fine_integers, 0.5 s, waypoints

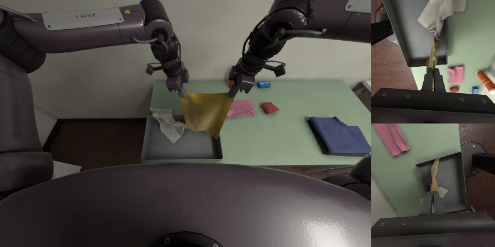R 464 -187 462, 5 10 -99, -98 17 -4, 4. L 495 10 426, -1 -25 -97, 99 -17 4, 3. Base. Head 0 62. Camera 122 -1 851, 47 0 -89, 0 -100 0
46426,-18687,46239,-19592,23242,596,380,49496,1048,42597,22520,18962,-2455,275,0,0,0,8,10822

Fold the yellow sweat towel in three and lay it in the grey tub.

46380,-18682,46272,-19586,23243,594,610,49452,1046,42611,22539,18947,-2465,0,11,-3,1,0,10822
